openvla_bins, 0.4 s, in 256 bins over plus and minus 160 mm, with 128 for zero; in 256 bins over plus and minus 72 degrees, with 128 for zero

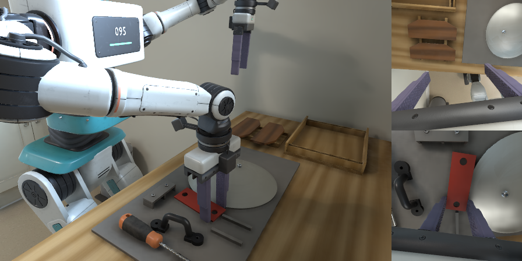R 40 178 596, 3 90 45, 67 -35 66, 47. L 147 -212 881, -3 92 39, -35 35 -87, 128. Base. Camera 416, 3 -92 -39

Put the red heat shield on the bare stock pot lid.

131 89 117 128 131 130 75 128 128 128 128 128 128 255 128 128 128
